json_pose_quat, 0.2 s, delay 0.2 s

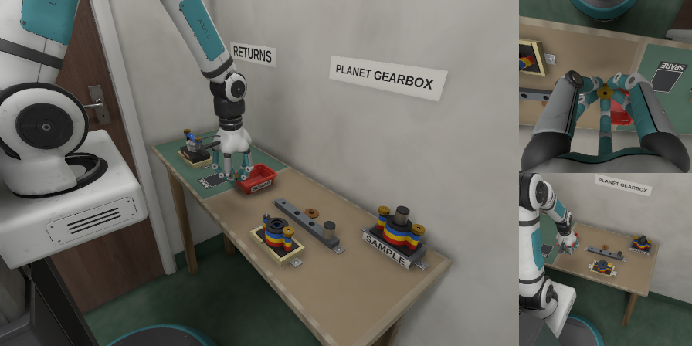R 435 64 103, -1 1 -100, 72 70 0, 21, tips 0 -20 145, 18 -6 145, 11 15 145, -11 14 145, -18 -6 145. Base. Camera 106 -549 511, 49 72 -50, 82 -57 -2
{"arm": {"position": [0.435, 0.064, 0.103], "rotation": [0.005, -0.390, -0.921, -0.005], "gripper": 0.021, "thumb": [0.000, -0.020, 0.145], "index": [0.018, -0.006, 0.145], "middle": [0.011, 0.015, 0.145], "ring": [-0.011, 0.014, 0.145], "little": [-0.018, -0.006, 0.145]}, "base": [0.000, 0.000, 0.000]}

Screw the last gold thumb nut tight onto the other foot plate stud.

{"arm": {"position": [0.432, -0.038, 0.102], "rotation": [0.004, -0.095, -0.995, 0.001], "gripper": 0.006, "thumb": [0.000, -0.014, 0.142], "index": [0.008, -0.002, 0.140], "middle": [0.005, 0.008, 0.141], "ring": [-0.005, 0.006, 0.140], "little": [-0.010, -0.003, 0.141]}}
